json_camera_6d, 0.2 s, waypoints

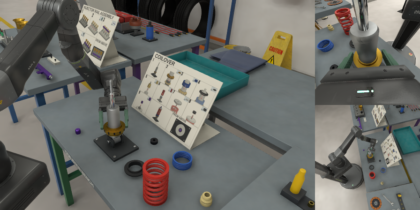R -171 80 1045, 12 88 -47, -99 6 -15, 85. Base. Camera 724, 2 -85 -52
{"arm": {"position": [-0.171, 0.080, 1.045], "rotation": [0.101, -0.479, -0.872, -0.987, 0.060, -0.147], "gripper": 0.085}, "base": [0.000, 0.000, 0.000]}

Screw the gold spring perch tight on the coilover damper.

{"arm": {"position": [-0.169, 0.079, 1.046], "rotation": [0.042, -0.471, -0.881, -0.998, 0.013, -0.054], "gripper": 0.070}, "base": [0.000, 0.000, 0.000]}
